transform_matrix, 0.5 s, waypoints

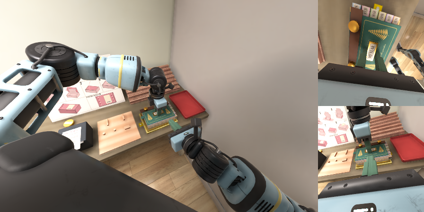R 463 76 128, 65 68 -34, 73 -68 2, 0. L 542 175 70, 0 0 -100, -70 -72 0, 23. Base. Head 22 47. Camera 200 30 515, 63 25 -73, 37 -93 0
right matrix: 0.220 0.731 0.646 0.463 0.262 -0.682 0.683 0.076 0.940 0.020 -0.342 0.128; gripper: 0.000
left matrix: 0.716 -0.698 0.004 0.542 -0.698 -0.716 -0.001 0.175 0.003 -0.002 -1.000 0.070; gripper: 0.023
base: 0.000 0.000 0.000
head: 0.382 0.820

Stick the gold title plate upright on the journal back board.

right matrix: 0.220 0.731 0.646 0.463 0.262 -0.682 0.683 0.076 0.939 0.019 -0.342 0.128
left matrix: 0.710 -0.704 0.004 0.542 -0.704 -0.710 -0.001 0.175 0.003 -0.002 -1.000 0.071; gripper: 0.038
head: 0.380 0.820
